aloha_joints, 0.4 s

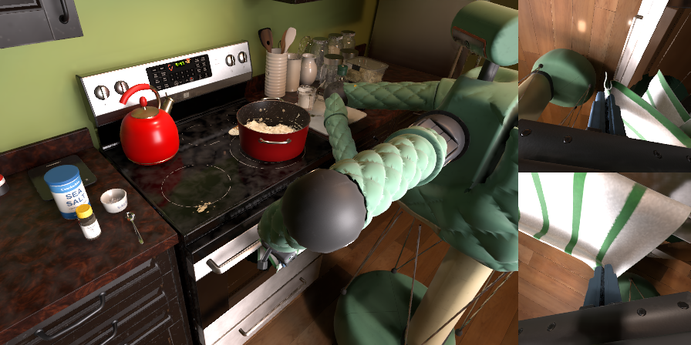R joints 80 -11 -116 124 47 -81 105, 292 281 736, 26 22 -94, 64 -77 0, 2. L joints 25 110 -76 136 86 -34 -68, 289 520 735, 0 -30 -96, 100 0 0, 2. Torso joints 624. Camera -168 1075 1628, 59 -56 -59, -68 -74 2
[0.435, 1.924, -1.335, 2.373, 1.508, -0.592, -1.188, 0.02, 1.393, -0.199, -2.024, 2.167, 0.829, -1.414, 1.824, 0.02, 0.624]

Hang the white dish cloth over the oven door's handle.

[0.437, 1.929, -1.333, 2.375, 1.520, -0.595, -1.196, 0.38, 1.395, -0.197, -2.020, 2.168, 0.833, -1.414, 1.822, 0.38, 0.624]
